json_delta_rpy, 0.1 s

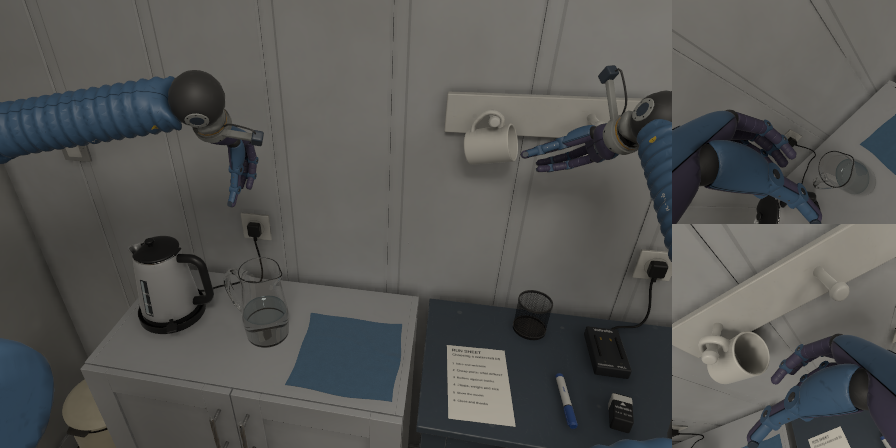R 824 -575 528, 18 87 -45, 81 -39 -43, 69, tips 15 4 143, 23 71 142, 6 104 142, -11 72 138. L 676 -22 485, -2 7 -100, -100 -1 2, 57, tips 15 -1 143, 23 -73 142, 6 -73 142, -10 -74 137. Camera -113 -409 949, 82 20 -54, 22 -98 -3

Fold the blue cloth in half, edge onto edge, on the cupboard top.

{"right": {"position": {"x": -5.4, "y": 13.4, "z": -17.0}, "rotation": {"roll": -3.0, "pitch": -0.5, "yaw": 1.8}, "grip": 0.55, "thumb": {"thumb_x": 0.0, "thumb_y": -4.8, "thumb_z": -0.5}, "index": {"index_x": 0.0, "index_y": -1.7, "index_z": -1.0}, "middle": {"middle_x": 0.0, "middle_y": -2.2, "middle_z": 0.0}, "ring": {"ring_x": 0.0, "ring_y": 9.4, "ring_z": 0.0}}, "left": {"position": {"x": 4.3, "y": -6.7, "z": -16.7}, "rotation": {"roll": 0.5, "pitch": -0.1, "yaw": 0.4}, "grip": 0.39, "thumb": {"thumb_x": 0.0, "thumb_y": -4.1, "thumb_z": 0.3}}}
